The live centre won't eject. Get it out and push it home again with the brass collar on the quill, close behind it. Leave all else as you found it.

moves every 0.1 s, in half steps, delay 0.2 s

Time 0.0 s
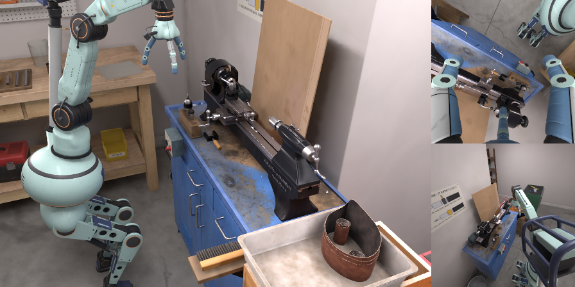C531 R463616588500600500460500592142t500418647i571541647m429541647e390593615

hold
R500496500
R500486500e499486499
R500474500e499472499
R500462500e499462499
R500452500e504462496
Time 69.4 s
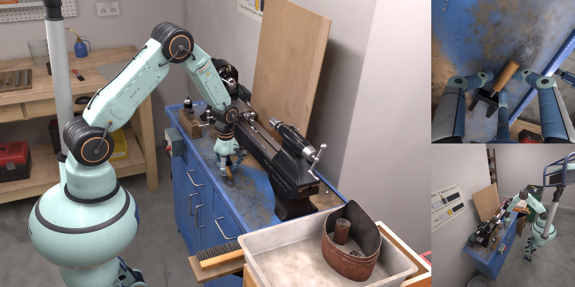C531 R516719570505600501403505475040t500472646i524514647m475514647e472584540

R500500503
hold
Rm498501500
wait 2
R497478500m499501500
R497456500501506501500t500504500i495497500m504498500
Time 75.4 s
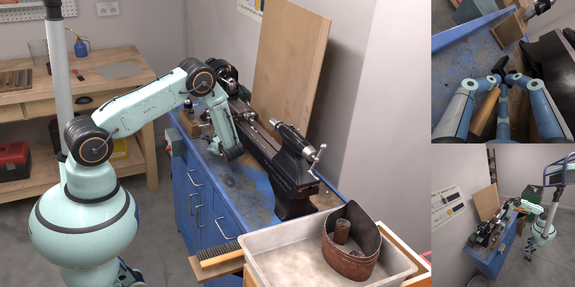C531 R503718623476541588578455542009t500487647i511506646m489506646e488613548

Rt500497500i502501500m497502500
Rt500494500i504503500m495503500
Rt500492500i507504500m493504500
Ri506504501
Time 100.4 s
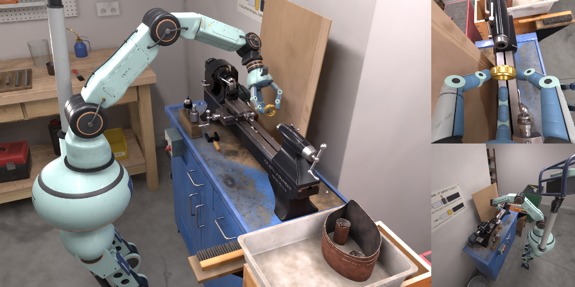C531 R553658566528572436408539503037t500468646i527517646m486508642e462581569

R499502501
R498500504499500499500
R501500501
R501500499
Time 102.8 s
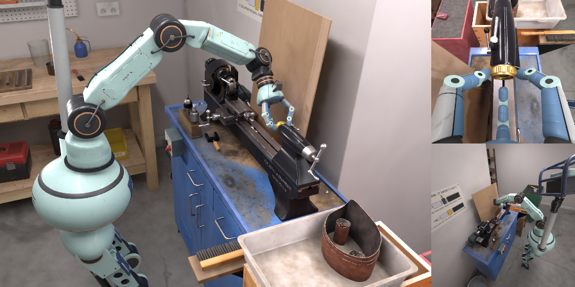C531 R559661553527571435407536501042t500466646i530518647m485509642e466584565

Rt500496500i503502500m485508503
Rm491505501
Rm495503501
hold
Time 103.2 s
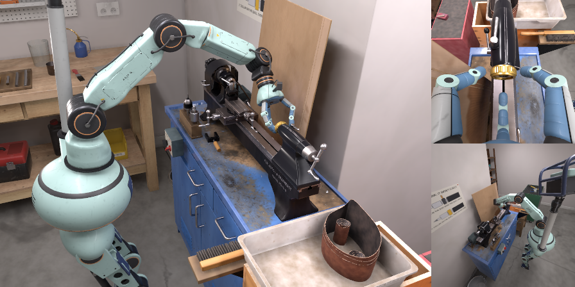C531 R559661553527571435407536501066t500458646i537521647m467519646e466584565

hold
R494494517
R487486533
R484470539
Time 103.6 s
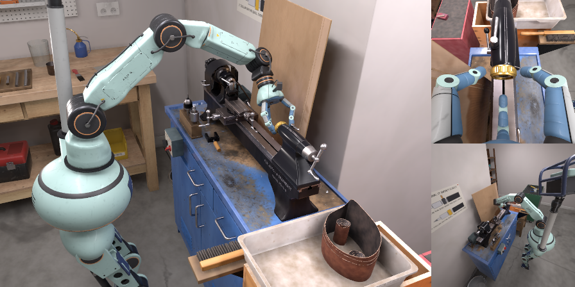C531 R558661554527571435407536501068t500458646i536522647m464521646e466584566

R483456538501500501500t500494500i505503500m494503500
R472440543506502503500t500491500i508504500m492505500
R456430552513504505500
R431448561524508508500
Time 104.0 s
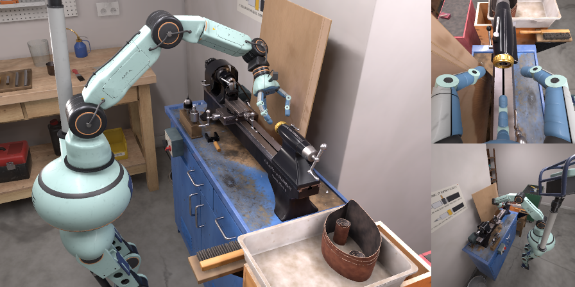C531 R554652563526572436406535502077t500453646i540524647m460523647e462580568

R410470567535514511500
R400490568542518513500
R398502567545520513500
R398512567546526512500
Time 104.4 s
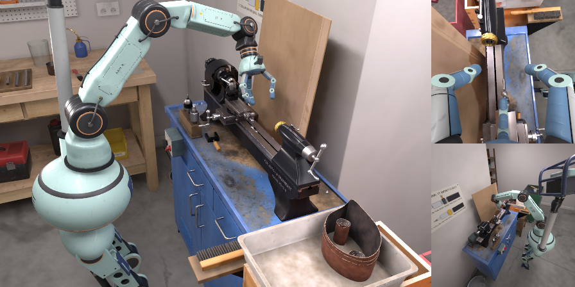C531 R536645578516587453405527517086t500449646i544525647m456526646e451571567

R398518567548532513500
R400522566548540513500
R401524570548546513500
R407526570546550514500
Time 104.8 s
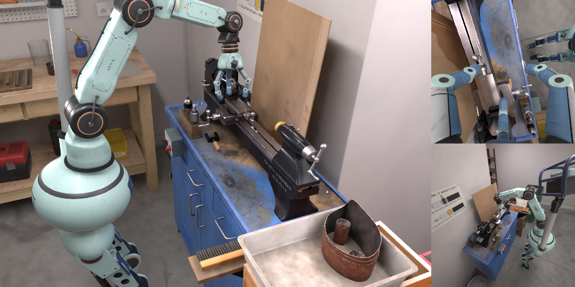C531 R513648593501599483411509545086t500449646i544525647m456526646e439562562

R411528575545556519500
R418530576540560523500
R422534578536564527500
R428538575533566532500
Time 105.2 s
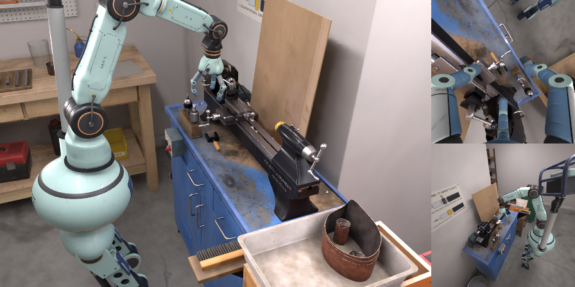C531 R494654610490598516436481574086t500449646i544525647m456526646e432558558

R435538571528568536500
R444540563523570542500
R454542553520570545500
R466542543517570547500
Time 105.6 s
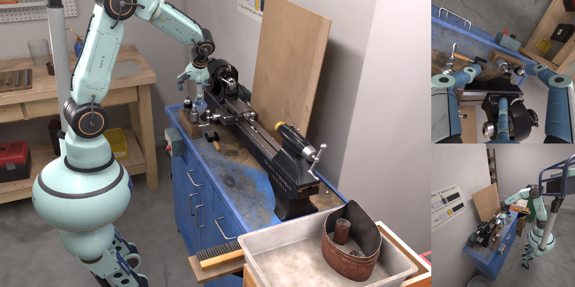C531 R479662626480588542487455588086t500449646i544525647m456526646e431558559

R475544534514572550500
R488542522512570551500
R498542513511570550500
R510544505511572550500
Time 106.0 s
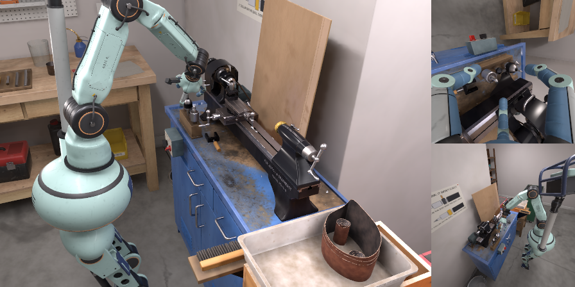C531 R473670635478575562548453574086t500449646i544525647m456526646e436561562

R517546498508572550500
R526550490508572547500
R534556487507574546500
R540566493504570540500
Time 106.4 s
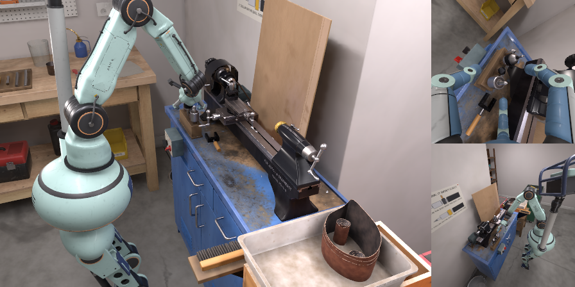C531 R477680635490564576592477532086t500449646i544525647m456526646e444565564

R541572497504564534500
R524548499502538520500
R508518500500514506500
hold
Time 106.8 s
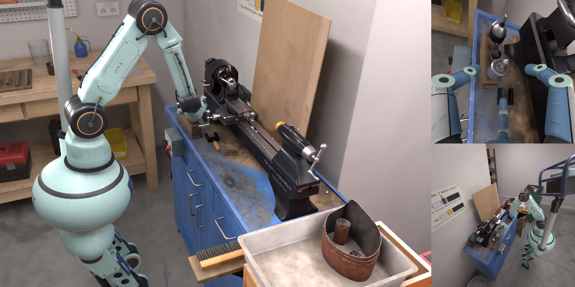C531 R485693634508561578600500490086t500449646i544525647m456526646e452573568

hold
R499512514
R499524528
R500530535
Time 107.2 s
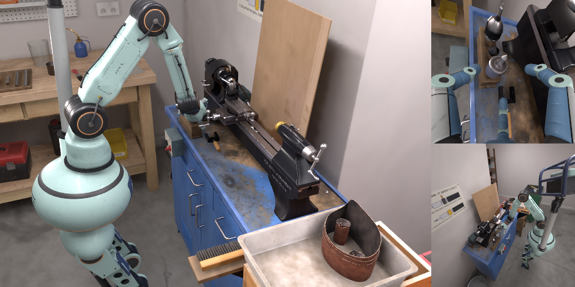C531 R485694635509562578599500489086t500449646i544525647m456526646e453573570

R500526533
R499514520
R500504506
hold
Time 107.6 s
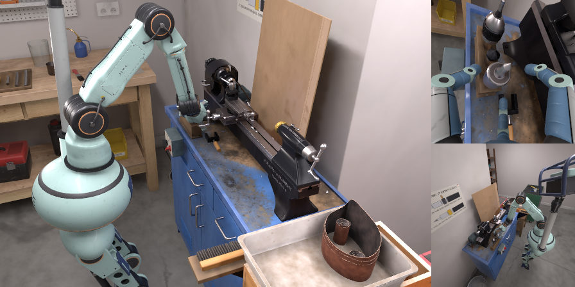C531 R485699641509562578599500489086t500449646i544525647m456526646e455578575

Rt500505500i496498500m504497500
hold
Rt500505500i496498500m504497500
Rt500505500i496497500m504498500
Rt500505500i496497500m504498500
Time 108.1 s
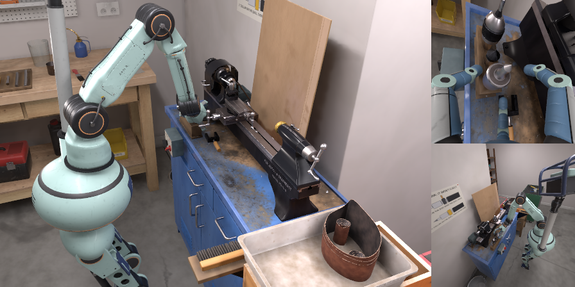C531 R485699641509562578599500489078t500453646i541524647m459523646e455578575

Rt500505500i496497500m504498500
Rt500505500i496498500m504498500
Rt500499500i495498500m504498500
Ri495498500m504497500
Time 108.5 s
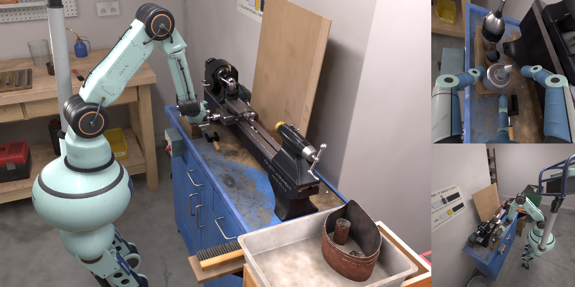C531 R485699641509562578599500489068t500458646i537521647m463521647e455578575

Ri495498500m504497500
Ri496497500m504497500
Ri496497500m504498500
Ri496497500m505498500
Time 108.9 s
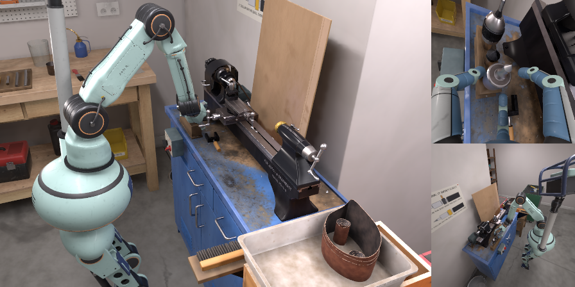C531 R485699641509562578599500489062t500457646i532519647m468518647e455578575

Ri495497500m504498500
Ri495498500m504498500
Ri495498500m504497500
Ri495497500m504498500
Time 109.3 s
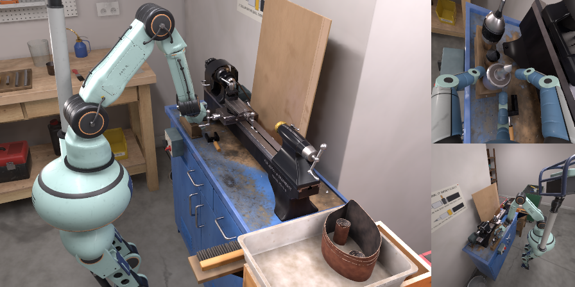C531 R485699641509562578599500489054t500456646i527515647m473516647e455578575

Ri496497500m504498500
Ri496497500m504498500
Ri495497500m504497500
Ri495497500m504497500
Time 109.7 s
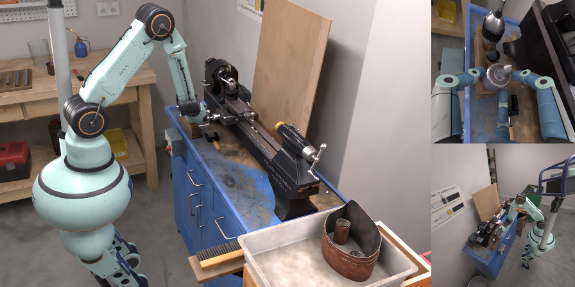C531 R485699641509562578599500489047t500456646i521512647m477513647e455578575

Ri495497500m504497500
Ri495497500m504498500
Ri495497500m505498500
Ri495497500m505498500
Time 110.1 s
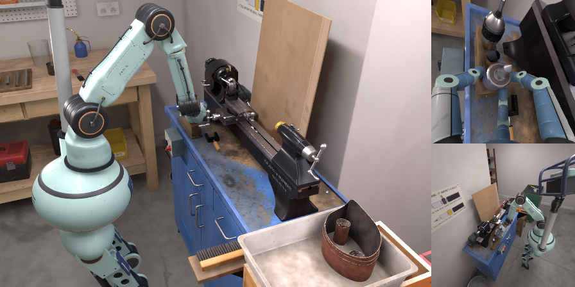C531 R485699641509562578599500489039t500456646i516509647m482510647e455578575

Ri499499499m505497500
Ri500500499m505497500
Ri498499499m501499499
Rt500514497i483490490m514491490
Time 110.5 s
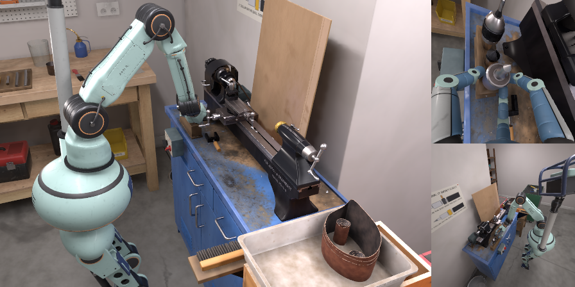C531 R485699641509562578599500489033t500456647i512507647m487508647e455578575

Rt500527492i470482477m527483478
Rt500537486i465478466m533479468
Ri471479471m528480474
Rt500537485i472479472m529480471
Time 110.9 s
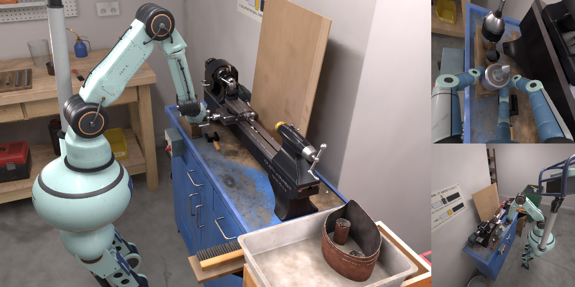C531 R485699642509562578599500489023t500458646i505506644m494506643e455578575

hold
R500496500i472478472
R500478500
R500458500
R499446499t500536486i473477472
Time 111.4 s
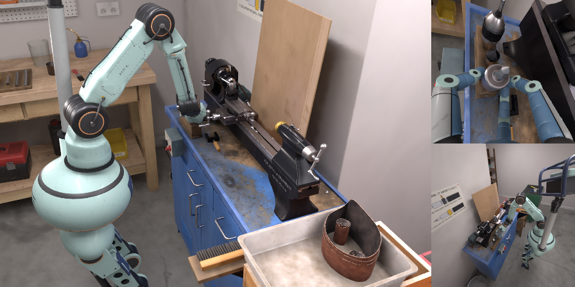C531 R485697642509562578599500489022t500458646i505506644m495506643e454577574

R497444497
R499442499
R500448500
R500468500i474476473
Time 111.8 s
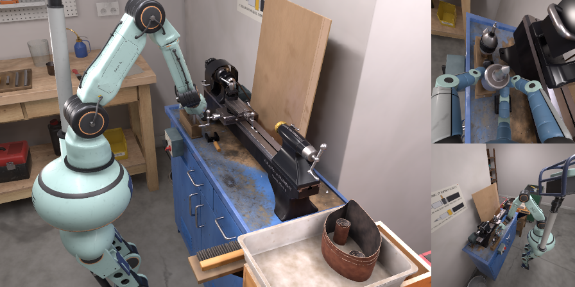C531 R485686641509562578599500489022t500458646i505506644m495506643e447569570

hold
hold
R503468494503498503500
R506436486504496504500
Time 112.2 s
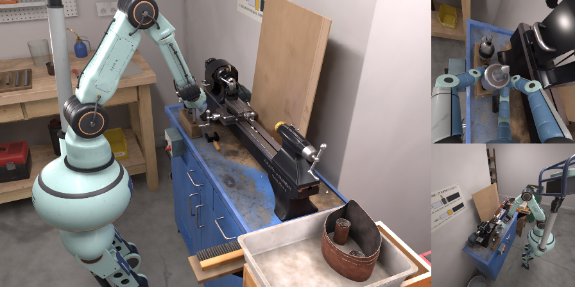C531 R485682641509562578599500489022t500458646i505505644m495506643e444567568

R510416466507490507500i475475473
R516412450509480513500
R519416436504472516500
R523424427494468514500
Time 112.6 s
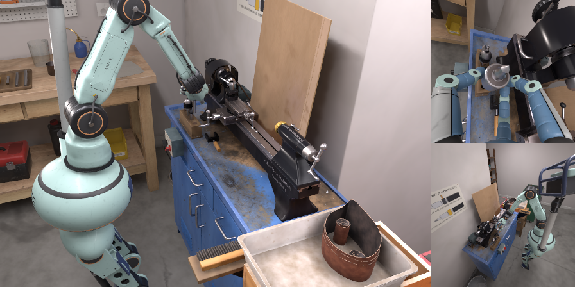C531 R487666635499558582600505497022t500458646i505505644m495506642e439561559

R528428422483464511500
R535434421472464505500i476475474
R545446425462468500500
R552452427454472494500
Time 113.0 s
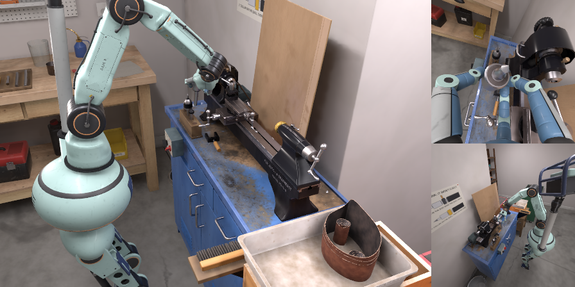C531 R492651619476566571597513521022t500458646i505505644m496506642e438560553

R558466436451478488500
R563474441451482483500
R566482450451486480500t500536485i476474475m528481472
R568488456451488480500
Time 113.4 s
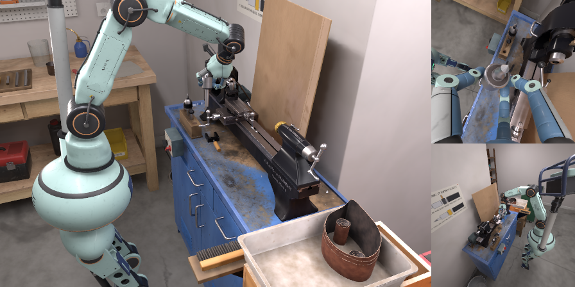C531 R504643603473588539593515532022t500458646i506505644m496506642e442562554

R574492459451490477500
R578496463451490474500
R578500469451492474500i473475472m524481474
R580504472452494471500
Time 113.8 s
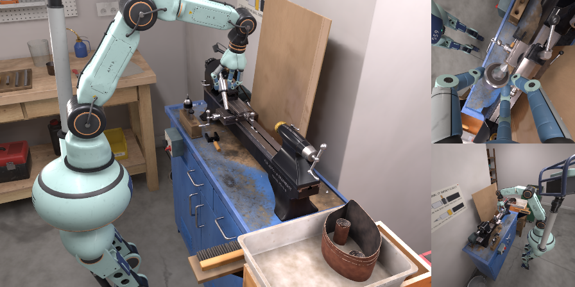C531 R520642593487599504593511535022t500458646i508504646m500506641e448566559

R580512472452496471500
R579520470450496473500
R576532470451496474500
R575546469453496473500
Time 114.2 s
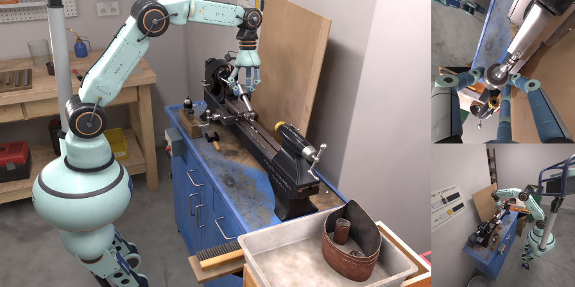C531 R537645585506595469593505535022t500458646i509504646m500506641e455574567

R565564467461496476500
R552574468470496482500
R529550481483496491500
R509518495
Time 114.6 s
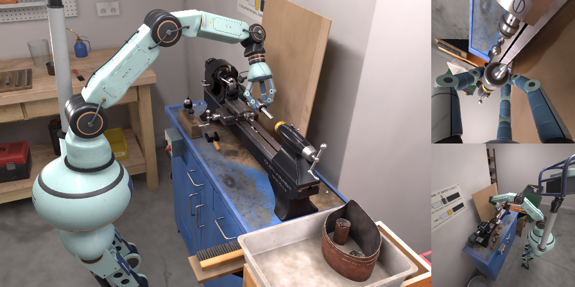C531 R552657577522580444593500537022t500458646i509504646m500505641e463584573

hold
hold
R499500501
hold
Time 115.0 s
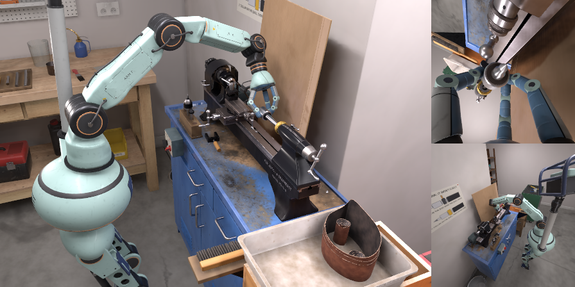C531 R553659576523579443593500538022t500458646i509504646m500506641e464585573

R503498497497502500500
R506496489494504500500
R512498483494506500500
R513496482496508498500
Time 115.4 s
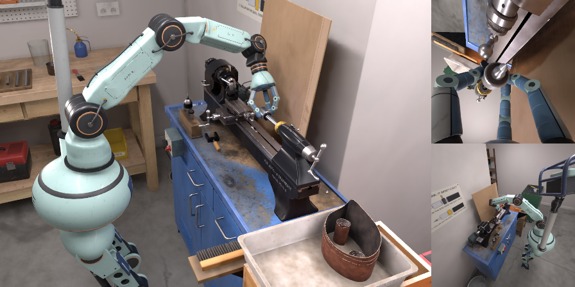C531 R554659575523578441593500536022t500458646i509504646m500506641e465586573

R509496481496506498500
R508498479
R508498479
R508496479
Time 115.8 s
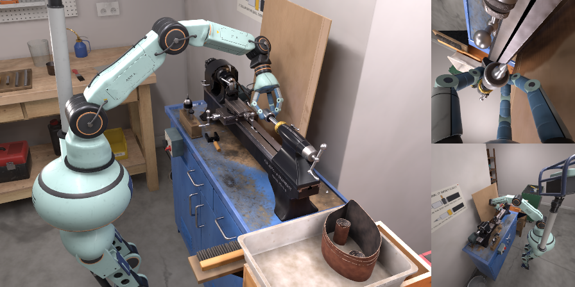C531 R556659571521576438595500533022t500458646i509504646m500506641e467589573

R508496479
R508498473
R511498468
R513496467
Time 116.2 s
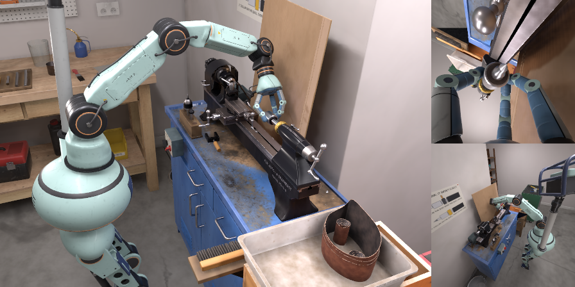C531 R558659566521576438595500533022t500458646i509504646m500506641e468588570

R512496469
R511496474
R508498476
R506498478
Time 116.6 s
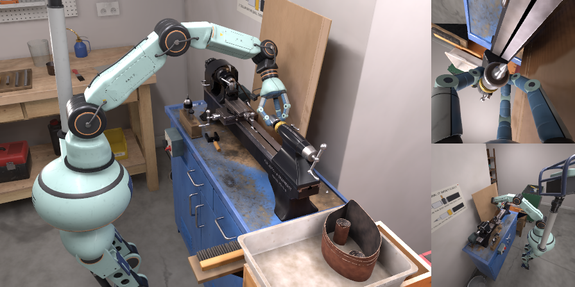C531 R561659559521576438595500533022t500458646i509504646m500506641e469588567

R506498483
hold
R500498497
hold
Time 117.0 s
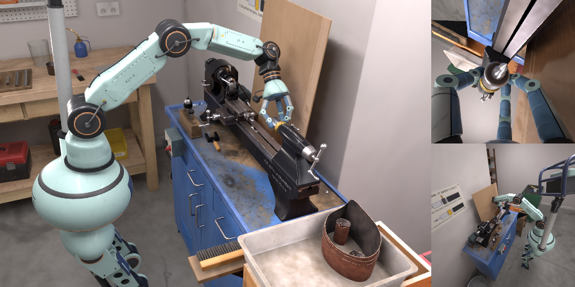C531 R562659556521576438595500532023t500457646i509504646m501505641e470588566

hold
R500500497t500520495i484488489m513490489
Rt500500501i499500500m501500500
Rt500498500i501501500m498501500
Rt500496500i503501499m496501500
Rt500490500i513507499m484507502
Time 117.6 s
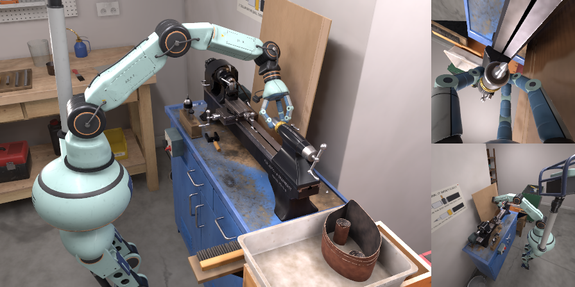C531 R562659556521576438595500532027t500455646i512505648m500507642e470588566

Rt500481500i533519498m466516505
Rt500488500i529518499m466515504
Rt500498500i517511499m475510502
Rt500507500i504504500m488504501
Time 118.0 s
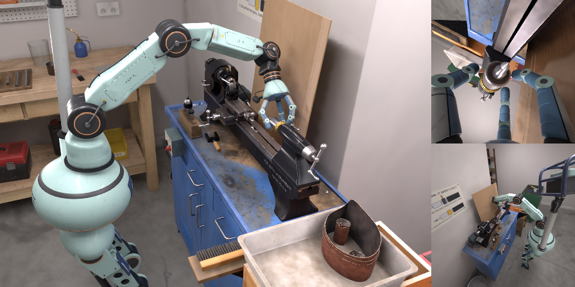C531 R562659555521576438595500533074t500440646i536520647m473519646e470588566

Rt500509500
Rt500509500
Rt500508500m499500500
hold
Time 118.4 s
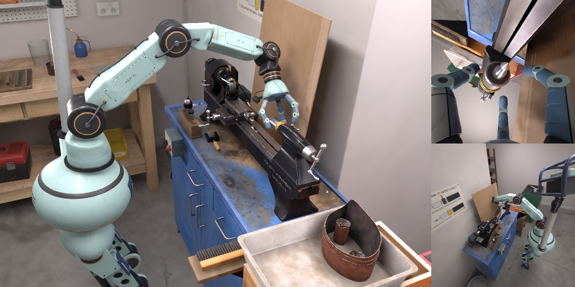C531 R562659556521576438595500533079t500449646i540524646m461523647e470588566

hold
R495500513
R487500533
R483496552503498489500
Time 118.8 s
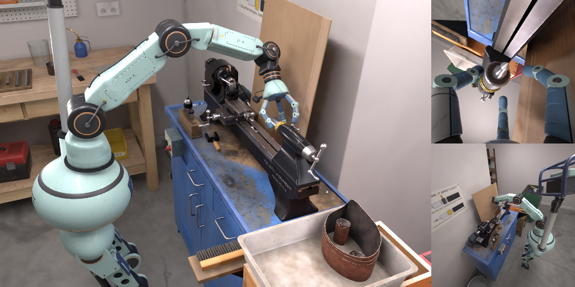C531 R562659556521576438595500533076t500454646i540523646m461523647e470588566

R484488559507494469500
R491486544508492465500
R505490514506494478500
R516494494
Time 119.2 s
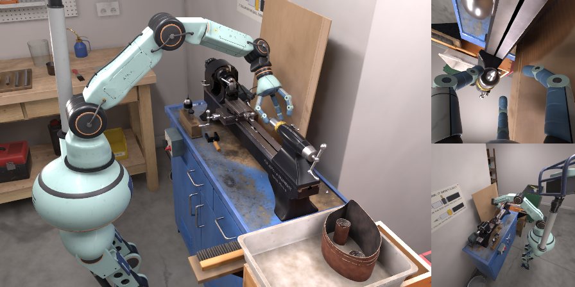C531 R559657567536573442592483536076t500454646i540524646m461523647e463582569

R516498482501500499500
R511500479
R509500475
R512502469t500503500
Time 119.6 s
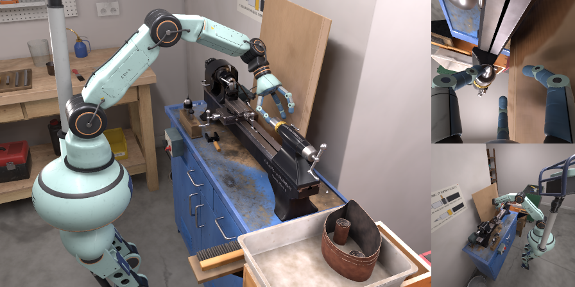C531 R562656566539573444591479536077t500452646i540524646m461523647e462581568

R517502462t500503501
R520502454
R522502447
R523502443t500504502
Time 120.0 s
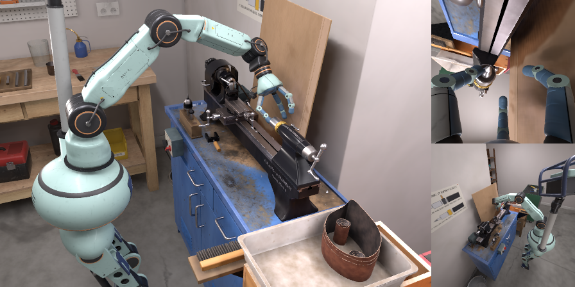C531 R562656565537574444592479532077t500452646i540524646m461523647e463581567

hold
Rt500505502
hold
hold
